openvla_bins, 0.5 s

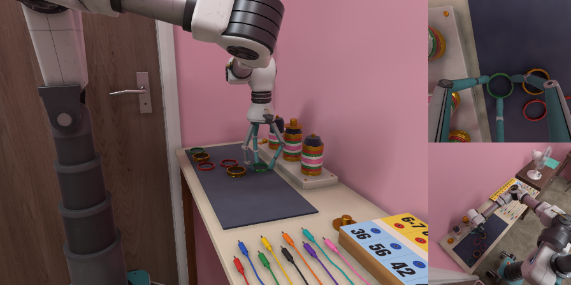R 145 72 990, 3 95 32, -93 -9 36, 53, tips 0 -31 199, 28 17 199, -30 17 199. Base. Camera 416, -4 -95 -32

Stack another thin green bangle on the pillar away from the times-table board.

140 47 130 128 139 131 55 128 128 128 128 128 128 128 128 128 128 128 128
